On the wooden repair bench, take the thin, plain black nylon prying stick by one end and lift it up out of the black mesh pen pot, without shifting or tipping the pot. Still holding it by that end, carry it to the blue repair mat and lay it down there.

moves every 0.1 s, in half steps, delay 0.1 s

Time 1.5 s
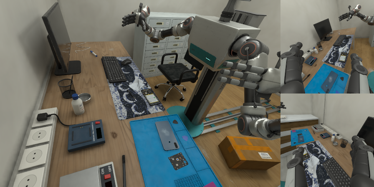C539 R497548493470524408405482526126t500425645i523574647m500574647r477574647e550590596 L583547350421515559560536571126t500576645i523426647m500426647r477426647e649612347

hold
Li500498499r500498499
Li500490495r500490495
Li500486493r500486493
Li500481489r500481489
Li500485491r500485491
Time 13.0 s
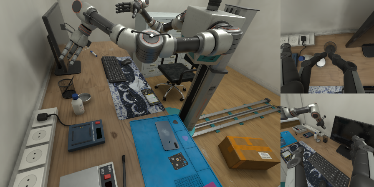C539 R480536527445524420417482552126t500425645i523574647m500574647r477574647e561578610 L416577416444579476477513596002t500511644i523402633m500492646r477402633e515542381

hold
L507524505t500502500m500497500
L514546510t500508500m500491500
L516560510500498500500t500509500m500491500
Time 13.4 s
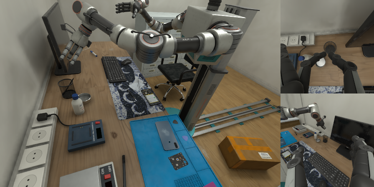C539 R480536527445524420417482552126t500425645i523574647m500574647r477574647e561578610 L417579416444579476477513596004t500512645i523397629m500490646r477397629e516544381

L514564510t500507500e506540499
L509566509498498500500
L505564507
L498558502
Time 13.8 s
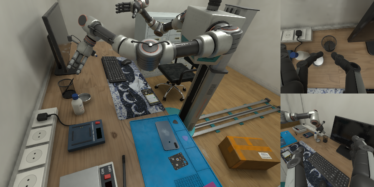C539 R480536527445524420417482552126t500425645i523574647m500574647r477574647e561578610 L419592418445579474476514596021t500520645i523397629m500481646r477397629e517551381

L492552497500498498500
L485546494
L483538492
L482532490
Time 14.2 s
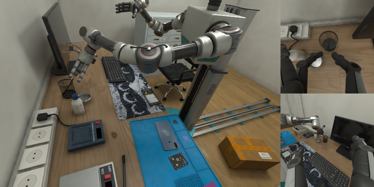C539 R480536527444524420417482552126t500425645i523574647m500574647r477574647e561578610 L418604418446580473475515596022t500521645i523397629m500481647r477397629e517556384

L483528492
L485524494
L487520494
L491512495
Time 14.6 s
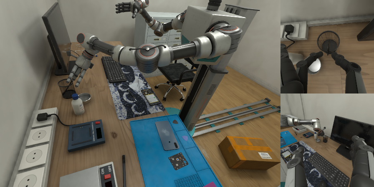C539 R480536527444524420417482552126t500425645i523574647m500574647r477574647e561578610 L414611416446580473475515596022t500521645i523397629m500481647r477397629e516558388

hold
hold
hold
L498500502t500498500m500503500
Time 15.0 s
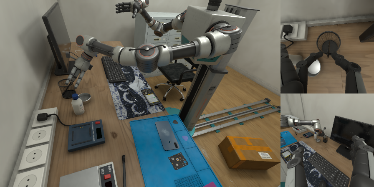C539 R480536527444524420417482552126t500425645i523574647m500574647r477574647e561578610 L413612416445580473475515596022t500521645i523397629m500481647r477397629e516558389

L496502503t500498499i500501501m500504499r500501501
Lt500496499i500505504m500506498r500505504
Lt500496500i500500499m500504500r500500499
Li500499499m500503501r500499499
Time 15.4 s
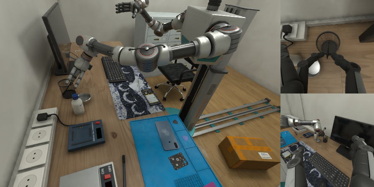C539 R480536527445524420417482552126t500425645i523574647m500574647r477574647e561578610 L412612416446580473475515596015t500518644i523400631m500485645r477400631e516558390

Lt500497501m500502501
Lt500496500i500498499m500503500r500498499
Lt500496500m500503500
Lt500497499i500502502m500505498r500502502
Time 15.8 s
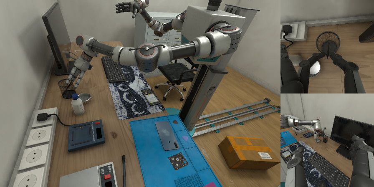C539 R480536527445524420417482552126t500425645i523574647m500574647r477574647e561578610 L412612416445580473475515596008t500514645i523397629m500488646r477397629e516558389

Lt500499500i500501500m500501500r500501500
Lt500499499i500501500m500502499r500501500
L500496500t500497499i500503502m500504499r500503502
L500480500t500498499i500504503m500504499r500504503
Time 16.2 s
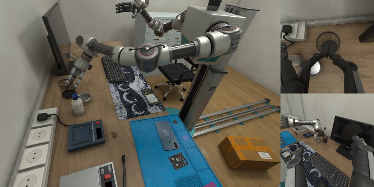C539 R480536527445524420417482552126t500425645i523574647m500574647r477574647e561578610 L412612416446580473475515596004t500513644i523399630m500490646r477399630e516558389

L500460500i500503503m500503499r500503503
L502438500i500503503r500503503
L502420502i500504503r500504503
L504408499i500506504r500506504
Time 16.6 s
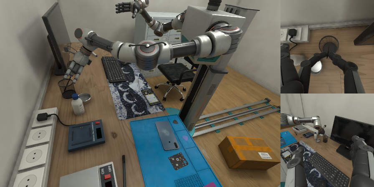C539 R480536527445524420417482552126t500425645i523574647m500574647r477574647e561578610 L413602416445579474475515596003t500512644i523403633m500491646r477403633e516554388

L508404499t500498500i500506504r500506504
L514414498
L518432499
L512462498500500500500
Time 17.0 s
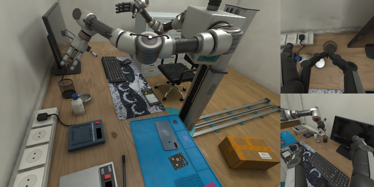C539 R480536527445524420417482552126t500425645i523574647m500574647r477574647e561578610 L415582416445579474475514596003t500512645i523409637m500491646r477409637e515545384

hold
hold
L500502502
L504500499
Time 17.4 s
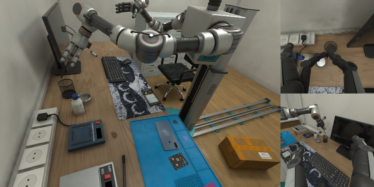C539 R479536527445524420417482552126t500425645i523574647m500574647r477574647e561578610 L416579416445579474475514596003t500512645i523409638m500491646r477409638e515543382

L524492484
L548486469498502498500
L567484450493506497500t500497499i500501501m500504499r500501501
L578486438489510494500
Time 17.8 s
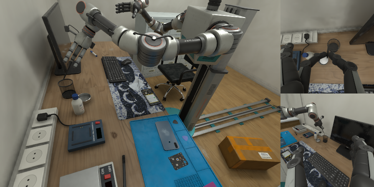C539 R479536527445524420417482552126t500425645i523574647m500574647r477574647e561578610 L423577411445579473476516596003t500512645i523409638m500491646r477409638e517543376

L581490433484516490500i500502501r500502501
L581494433480518487500t500497499
L577498434476520485500
L571498435475522483500i500499500r500499500
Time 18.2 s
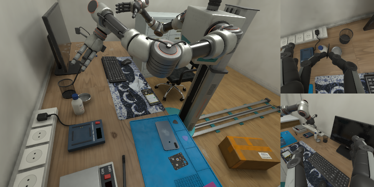C539 R480536527445524420417482552126t500425645i523574647m500574647r477574647e561578610 L441575397447579469489530595002t500512645i523411639m500491646r477411639e526543356

L566502440475522481500
L563504444477522481500t500498499i500498499m500503499r500498499
L557504447477522481500
L553502450477522481500i500498498r500498498
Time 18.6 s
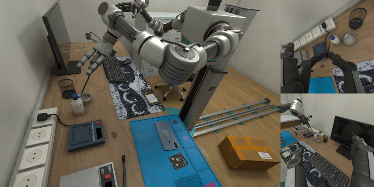C539 R480536527445524420417482552126t500425645i523574647m500574647r477574647e561578610 L455576384451579464510546588002t500512644i523410639m500491646r477410639e536540343

L551504450477522479500i500498498r500498498
L550506452479524479500
L548508455481524479500
L548508455481522479500
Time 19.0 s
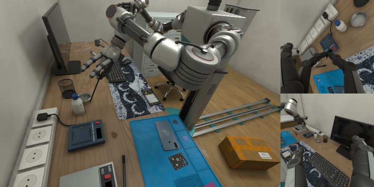C539 R480536527445524420417482552126t500425645i523574647m500574647r477574647e561578610 L467577374456580459533557575003t500512644i523408637m500491646r477408637e545538335

L546508455481522479500
L546508455481522479500
L546508455481522479500i500500501r500500501
L546510455483522478500
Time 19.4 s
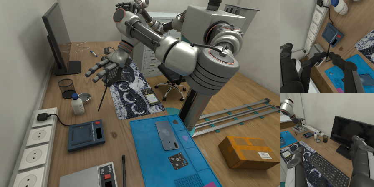C539 R480536527445524420417482552126t500425645i523574647m500574647r477574647e561578610 L477579364461580454554560559003t500512644i523407636m500491646r477407636e554536328

L546510455483522478500i500501501r500501501
L546512455482522476500i500501500r500501500
L546512455484522476500
L548514453486522476500
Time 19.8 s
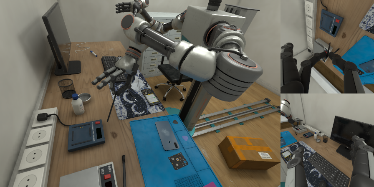C539 R480536527445524420417482552126t500425645i523574647m500574647r477574647e561578610 L488581353466580450573556540003t500512644i523408637m500491646r477408637e563535322

L549516450486522474500
L549516450486522474500
L553520448486522476500
L554522443486522476500
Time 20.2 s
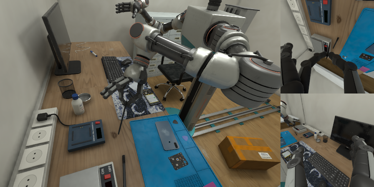C539 R480536527445524420417482552126t500425645i523574647m500574647r477574647e561578610 L499585342472580447587544520003t500512644i523408637m500491646r477408637e575535318

L560526439488522473500
L563530436490522473500
L567536434491520477500
L567544432491518479500
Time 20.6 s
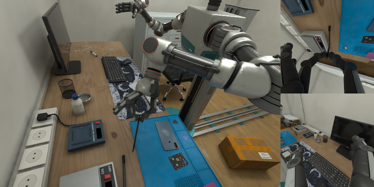C539 R480536527445524420417482552126t500425645i523574647m500574647r477574647e561578610 L512591329478580444596527501003t500512644i523408637m500491646r477408637e590536313

L565552436493514483500
L562558442496510488500
L548562455
L534562473500502498500
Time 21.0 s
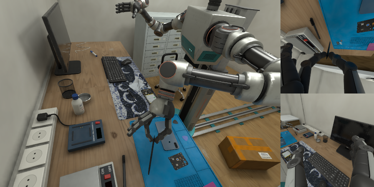C539 R480536527445524420417482552126t500425645i523574647m500574647r477574647e561578610 L527603315482580443598516491003t500512644i523408637m500491646r477408637e608535312

L519550495
L508538515
L504532528
L503530532
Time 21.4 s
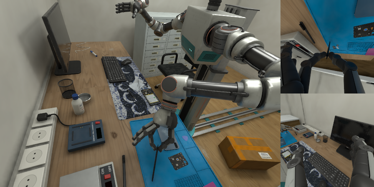C539 R480536527445524420417482552126t500425645i523574647m500574647r477574647e561578610 L530613315482580443598515490003t500512644i523408637m500491646r477408637e610535312

L503534536
L503536536
L503538534
L502540530
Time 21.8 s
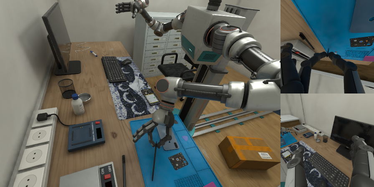C539 R480536527444524420417482552126t500425645i523574647m500574647r477574647e561578610 L531621323482580442598516490003t500512644i523408637m500491646r477408637e604538312

L502542526
L501542522
L503538518
L502534512
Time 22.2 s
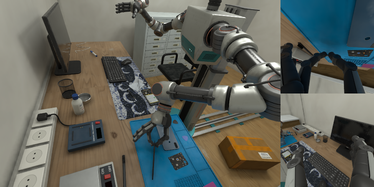C539 R480536527444524420417482552126t500425645i523574647m500574647r477574647e561578610 L531630328482580442598516490002t500512644i523408637m500491646r477408637e596541313

L501528508
L501522504
L500512502i500501501m500504498r500501501
hold
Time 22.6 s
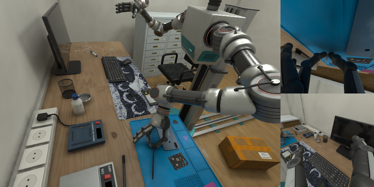C539 R480536527444524420417482552126t500425645i523574647m500574647r477574647e561578610 L532636330482580443598516490002t500512644i523408637m500491646r477408637e592544314

hold
L500500500m500503499
Lt500499500m500501500
Lt500501500i500499499m500499500r500499499
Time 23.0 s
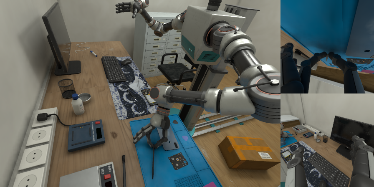C539 R480536527444524420417482552126t500425645i523574647m500574647r477574647e561578610 L532636330482580443598516490002t500512644i523408638m500491646r477408638e592544314

Lt500502500m500499500
Lt500502500m500498500
Lt500503500m500497500
Lt500502500i500498499m500497500r500498499
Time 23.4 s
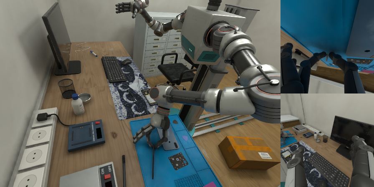C539 R480536527445524420417482552126t500425645i523574647m500574647r477574647e561578610 L532636330482580443598516490006t500514645i523408637m500490646r477408637e592544314

Li500494496m500497500r500494496
L500498500t500501500i500493495r500493495
L500484500i500494495r500494495
L500466502t500503500i500496496m500497500r500496496
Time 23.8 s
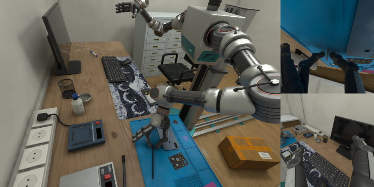C539 R480536527445524420417482552126t500425645i523574647m500574647r477574647e561578610 L532635330482580443598516490011t500515645i523402633m500486646r477402633e592544314

L503446506t500509500i500497497m500491500r500497497
L504430512t500514500m500486500
L507424519t500517500m500483500
L507426523t500519500m500482500
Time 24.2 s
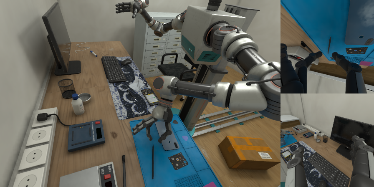C539 R480536527445524420417482552126t500425645i523574647m500574647r477574647e561578610 L532622332481580443598516490030t500525645i523398629m500476646r477398629e597541313

L508436525t500519500m500482500
L507452521t500520500i500499500m500481500r500499500
L504474512t500520500m500481500
L501494504t500518500m500481500
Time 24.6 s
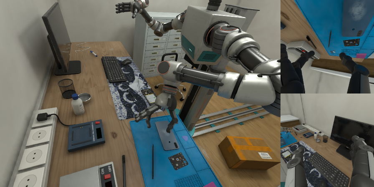C539 R480536527445524420417482552126t500425645i523574647m500574647r477574647e561578610 L534610337481580443598516490074t500546645i523397629m500454647r477397629e600538312

Lt500518500m500482500
Lt500521500m500482500
Lm500487500
Lt500510499
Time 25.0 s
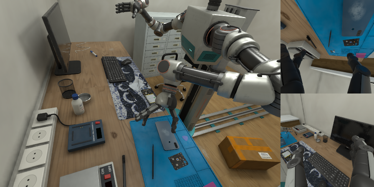C539 R480536527445524420417482552126t500425645i523574647m500574647r477574647e561578610 L534610337482580443598516490122t500569646i523397629m500430647r477397629e599538312

hold
hold
hold
hold
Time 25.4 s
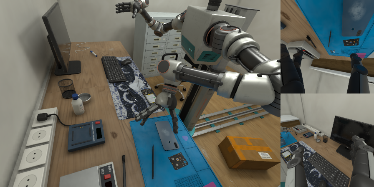C539 R480536527445524420417482552126t500425645i523574647m500574647r477574647e561578610 L534610337482580443598516490126t500576645i523397629m500426647r477397629e599538313

hold
hold
hold
hold
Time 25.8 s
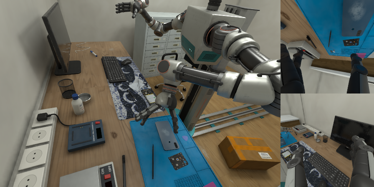C539 R480536527445524420417482552126t500425645i523574647m500574647r477574647e561578610 L534610337482580443598516490126t500576645i523397629m500426647r477397629e599538312

hold
hold
hold
hold
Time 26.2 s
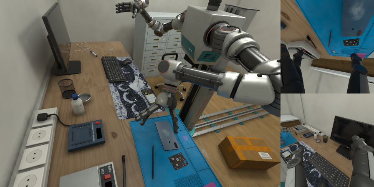C539 R480536527445524420417482552126t500425645i523574647m500574647r477574647e561578610 L534610337482580443598516490126t500576645i523397629m500426647r477397629e599538312

done
